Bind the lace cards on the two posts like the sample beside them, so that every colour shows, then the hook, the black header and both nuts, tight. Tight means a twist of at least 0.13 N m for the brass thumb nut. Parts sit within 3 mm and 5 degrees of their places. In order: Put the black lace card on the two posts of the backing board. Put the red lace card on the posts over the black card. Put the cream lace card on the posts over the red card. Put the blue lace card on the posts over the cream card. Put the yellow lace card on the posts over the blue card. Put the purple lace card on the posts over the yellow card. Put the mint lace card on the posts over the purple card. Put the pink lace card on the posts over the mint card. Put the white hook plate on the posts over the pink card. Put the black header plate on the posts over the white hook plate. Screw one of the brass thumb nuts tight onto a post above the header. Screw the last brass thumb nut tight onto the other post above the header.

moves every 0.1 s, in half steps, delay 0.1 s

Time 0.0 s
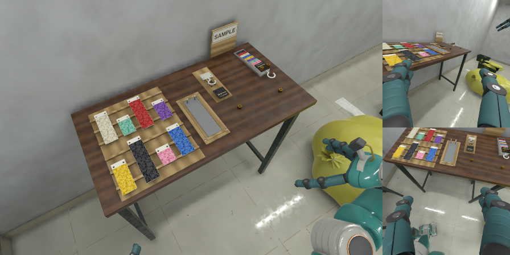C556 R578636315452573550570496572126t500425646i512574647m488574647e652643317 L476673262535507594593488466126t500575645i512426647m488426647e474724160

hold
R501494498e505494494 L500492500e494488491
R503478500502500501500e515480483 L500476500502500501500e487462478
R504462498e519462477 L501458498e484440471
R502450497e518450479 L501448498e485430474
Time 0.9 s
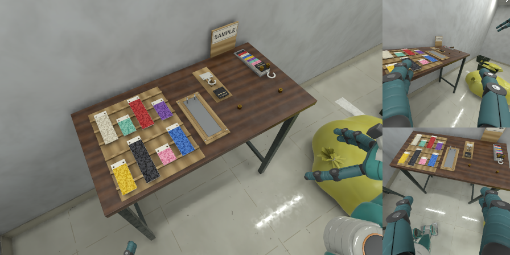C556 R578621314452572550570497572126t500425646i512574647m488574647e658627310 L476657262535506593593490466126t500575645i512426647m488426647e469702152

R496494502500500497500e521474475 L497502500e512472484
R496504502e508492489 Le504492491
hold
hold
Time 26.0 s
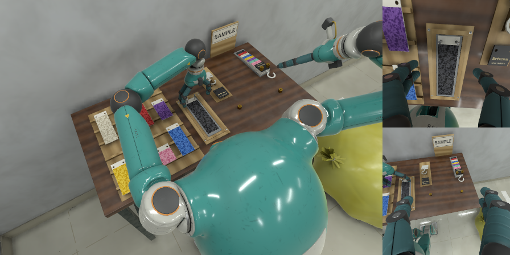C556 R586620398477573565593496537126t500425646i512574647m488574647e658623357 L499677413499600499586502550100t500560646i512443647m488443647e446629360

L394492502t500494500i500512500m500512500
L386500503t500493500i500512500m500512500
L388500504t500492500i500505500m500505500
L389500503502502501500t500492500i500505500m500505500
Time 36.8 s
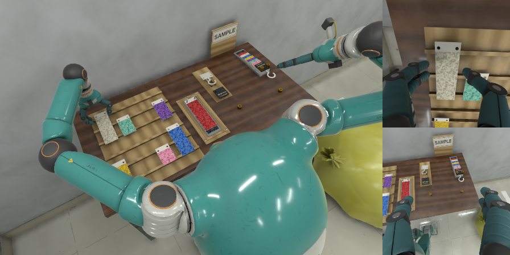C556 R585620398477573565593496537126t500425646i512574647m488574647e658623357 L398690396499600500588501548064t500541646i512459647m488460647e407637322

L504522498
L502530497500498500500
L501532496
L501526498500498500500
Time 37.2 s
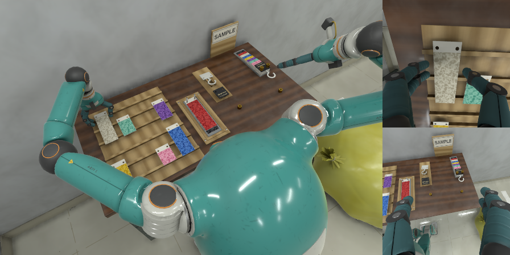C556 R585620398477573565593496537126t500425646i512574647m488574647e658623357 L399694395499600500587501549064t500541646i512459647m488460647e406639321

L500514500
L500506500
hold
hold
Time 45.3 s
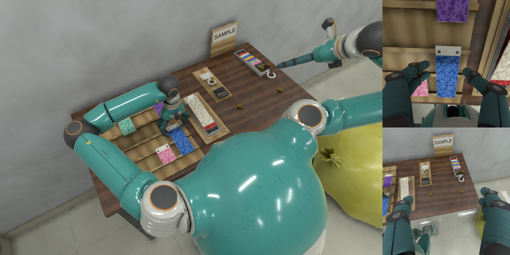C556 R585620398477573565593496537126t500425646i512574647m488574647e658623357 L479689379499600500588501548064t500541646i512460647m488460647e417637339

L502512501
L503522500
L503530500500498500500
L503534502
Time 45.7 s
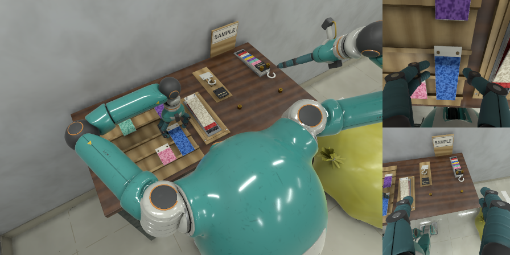C556 R585620398477573565593496537126t500425646i512574647m488574647e658623357 L479694379499600500587501549064t500541646i512460647m488460647e418640339

L502526501500498500500
L500516500
hold
hold
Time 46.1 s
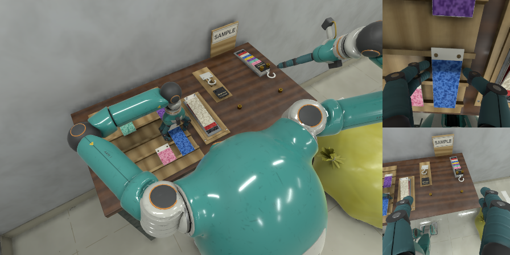C556 R585620398477573565593496537126t500425646i512574647m488574647e658623357 L480698380499600500587501550064t500541646i512460647m488460647e418642339

hold
Lt500495500i500505500m500505500
L500498500
Lt500495500i500505500m500505500
Lt500495500i500505500m500505500
Lt500495500i500505500m500505500
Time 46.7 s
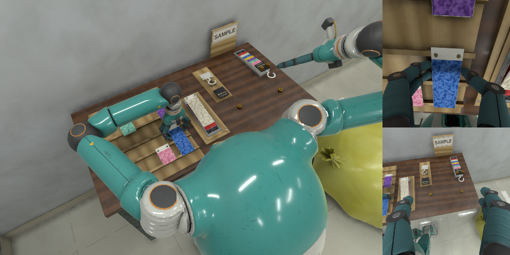C556 R585620398477573565593496537126t500425646i512574647m488574647e658623357 L480697380499600500587501549053t500536646i512465647m488465647e418642339

Lt500499500i500501500m500501500
Lt500495499i500503499m500503499
L500498500t500492498i500506499m500506499
L500488500t500491498
L500476500t500491498i500507499m500507499
L502456501
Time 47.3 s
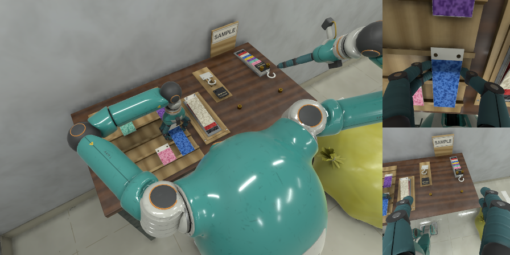C556 R585620398477573565593496537126t500425646i512574647m488574647e658623357 L480696380499600500587501550052t500535645i512466647m488466647e418640339

L504442508
L521442533
L539456558
L550474577e563478559
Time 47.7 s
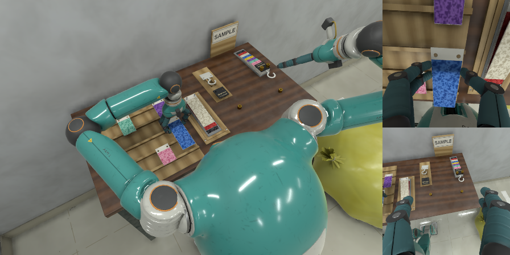C556 R585620398477573565593496537126t500425646i512574647m488574647e658623357 L483684384499600500587501550052t500535645i512466647m488466647e423634345

L554492585e572486561
L558500587
L555504583
L547506572
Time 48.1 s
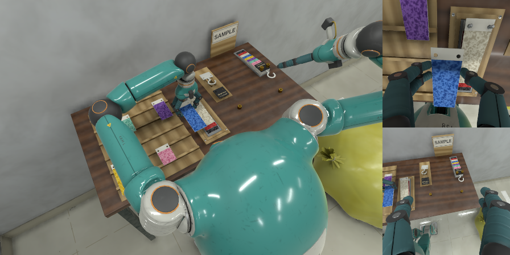C556 R585620398477573565593496537126t500425646i512574647m488574647e658623357 L495682402499600499587502549052t500535645i512466647m488466647e440632358

L534514555
L517518530503498500500
L506518509
L500512500
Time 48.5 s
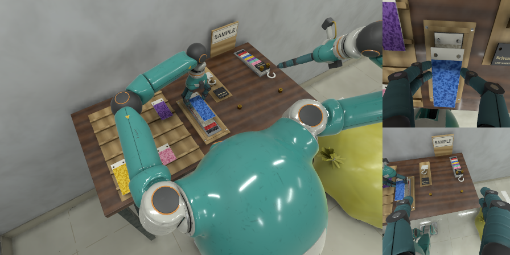C556 R586620398477573565593496537126t500425646i512574647m488574647e659623357 L502685412499600499587502550052t500535645i512466647m488466647e448634362

L500504500
hold
hold
L492502511
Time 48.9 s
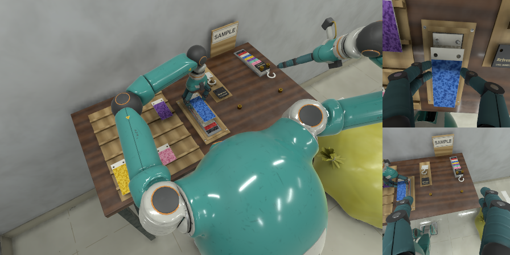C556 R586620398477573565593496537126t500425646i512574647m488574647e659623357 L502686412499600500586501550052t500535645i512466647m488466647e448634361

L486504522
L486504522
L490504517
L496506509
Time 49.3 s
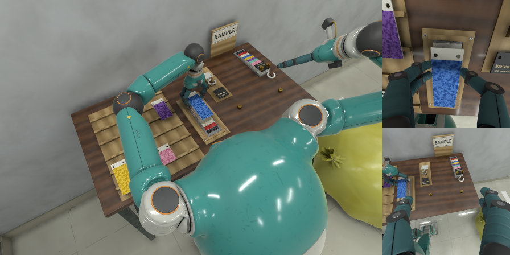C556 R585620398477573565593496537126t500425646i512574647m488574647e658623357 L499687416499600500586501550052t500535645i512466647m488466647e449634362

L500508503
L500512500
L499514502
L499516502
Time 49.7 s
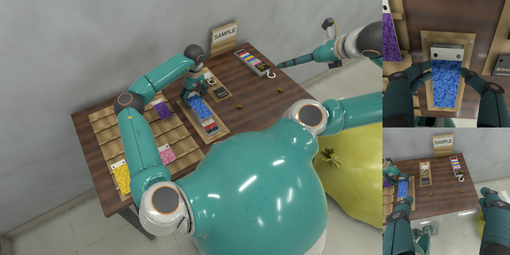C556 R585620398477573565593496537126t500425646i512574647m488574647e658623357 L499689417499600500586501550052t500535645i512466647m488466647e449635362

L500518500
hold
L500504500
hold
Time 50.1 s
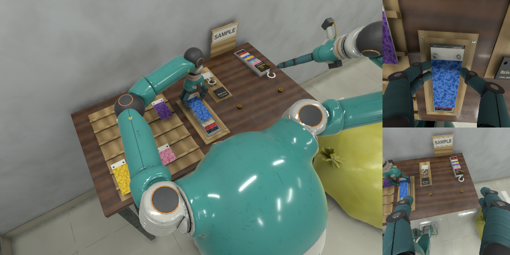C556 R585620398477573565593496537126t500425646i512574647m488574647e658623357 L499692417499600500586501550052t500535645i512466647m488466647e449637362

hold
L500510500t500494499i500506499m500506499
L500520500t500498500i500502500m500502500
L500518500t500501500i500499500m500499500
L500510500t500502500i500497500m500498500
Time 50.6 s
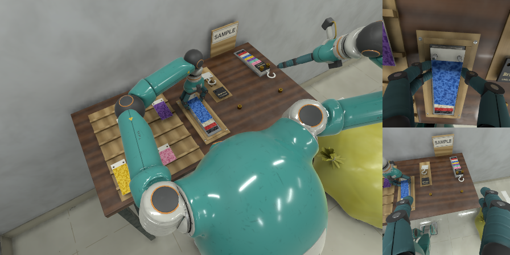C556 R585620398477573565593496537126t500425646i512574647m488574647e658623357 L499695417499600500586501550053t500536645i512465647m488465647e449638362

Lt500503500i500496500m500496500
L500498500t500504500i500495500m500495500
L500486500t500504500
L498470499i500498500
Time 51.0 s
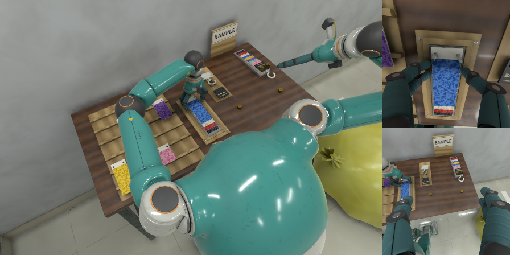C556 R585620398477573565593496537126t500425646i512574647m488574647e658623357 L499694417499600500586501550062t500540645i512461647m488461647e449638362

L494454491
L485444479500502500500
L463460453
L442482427
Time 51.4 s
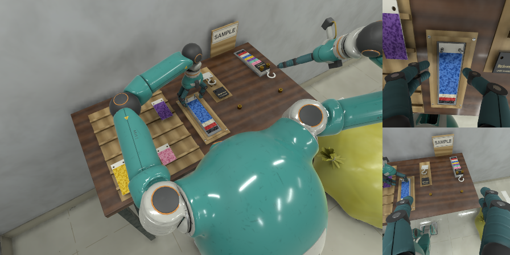C556 R586620398477573565593496538126t500425646i512574647m488574647e659623357 L495684412499600500587501549063t500541645i512460647m488460647e443633359

L433496416498500499500
L433500416
L433502416
L434500414
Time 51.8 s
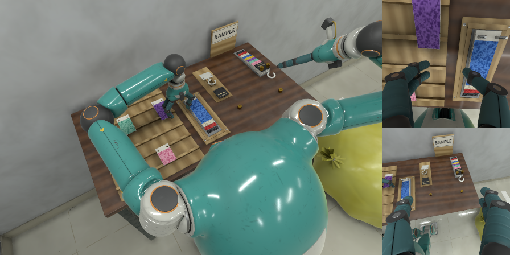C556 R585620398477573565593496538126t500425646i512574647m488574647e659623357 L480684394499600500587501549063t500541645i512460647m488460647e424634345

L434500414
L433502416
L433500416497502500500
L433500416
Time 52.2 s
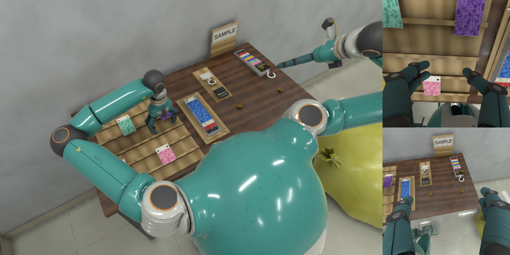C556 R585620398477573565593496538126t500425646i512574647m488574647e659623357 L465684375499600500587501549063t500541645i512460647m488460647e409634326

L435500417
L433500416
L433500416e473478381
L434500414500500500500e485470372
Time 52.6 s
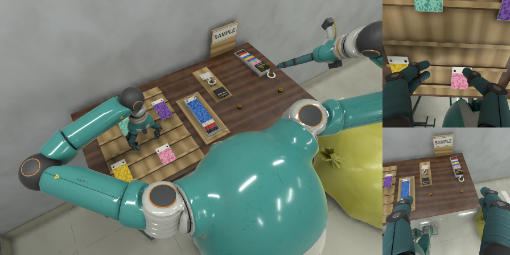C556 R585620398477573565593496538126t500425646i512574647m488574647e658623357 L450684357499600500587501549063t500541645i512460647m488460647e401631302

L434500414
L435500417
L439504425
L447510434
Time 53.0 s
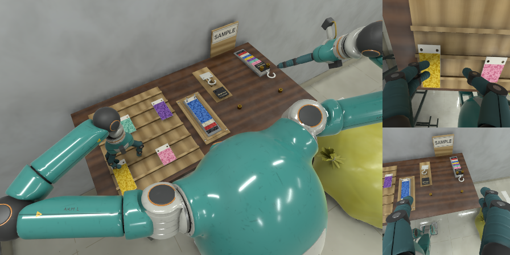C556 R585620398477573565593496538126t500425646i512574647m488574647e658623357 L435685339499600500587501549063t500541645i512460647m488460647e402624273

L466524458
L486532482
L495524496500502500500
hold
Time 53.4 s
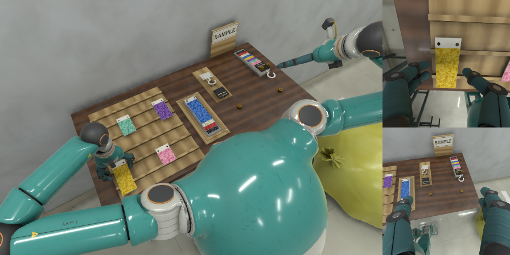C556 R585620398477573565593496537126t500425646i512574647m488574647e658623357 L431690334499600500588501548063t500541645i512460647m488460647e404622265

hold
hold
L503510500500498500500
L504522498
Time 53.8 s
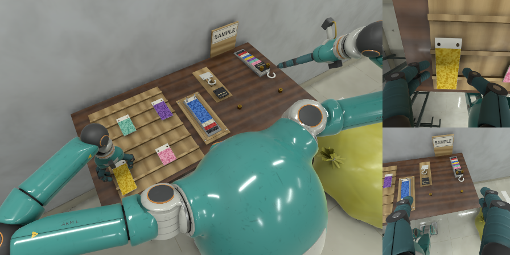C556 R586620398477573565593496537126t500425646i512574647m488574647e658623357 L431691333499600500588501548063t500541645i512460647m488460647e404622265

L504532498500498500500
L504534498500498500500
L503526500
L500514500500498500500
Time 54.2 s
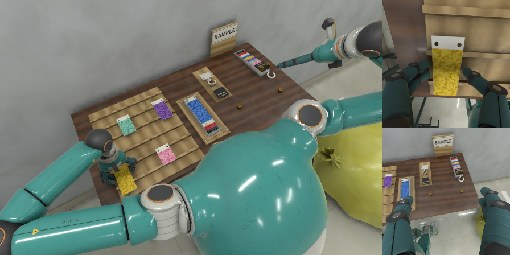C556 R585620398477573565593496537126t500425646i512574647m488574647e658623357 L432697333499600500587501549063t500541645i512460647m488460647e403624266

L500506500
L500502500
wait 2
Lt500495500i500505500m500505500
L500498500
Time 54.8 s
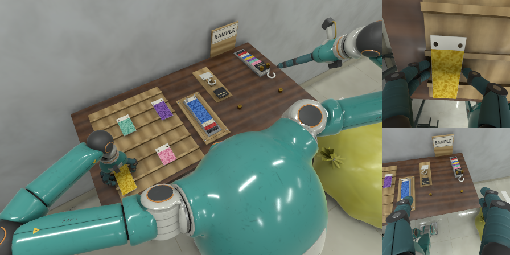C556 R585620398477573565593496537126t500425646i512574647m488574647e658623357 L432698333499600500587501550062t500540645i512461647m488461647e403625266

Lt500495500i500505500m500505500
Lt500495500i500505500m500505500
Lt500495500i500505500m500505500
Lt500499500i500501500m500501500
Lt500496499i500503499m500503499
L500498500t500492499i500505499m500505499
L500490500t500491498i500506499m500506499
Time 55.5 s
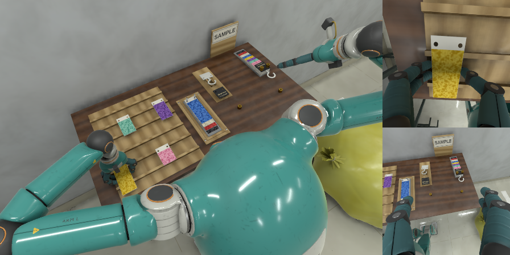C556 R585620398477573565593496537126t500425646i512574647m488574647e658623357 L432698333499600500587501550053t500536645i512466647m488466647e403624266

L500476500t500491498i500507499m500507499
L500456500
L505442506
L524444525
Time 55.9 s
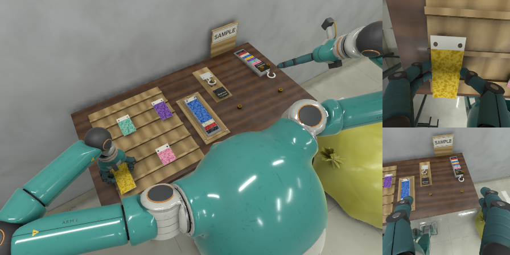C556 R585620398477573565593496537126t500425646i512574647m488574647e658623357 L432690333499600500587501550052t500535645i512466647m488466647e404622265

L546454549e479514576
L560474567e477522612
L565492573e482532626
L570500574e493536631
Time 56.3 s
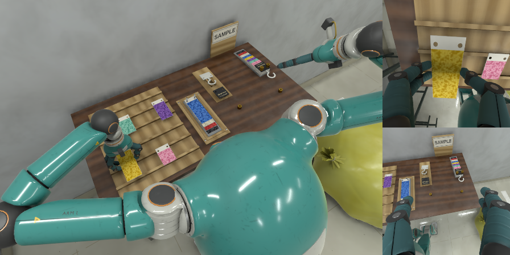C556 R585620398477573565593496537126t500425646i512574647m488574647e658623357 L442682344499600500587501550052t500535645i512466647m488466647e400627287

L570500574500500500500e505526628
L570500574e517518625
L569500575e528514617
L569502575e537512612
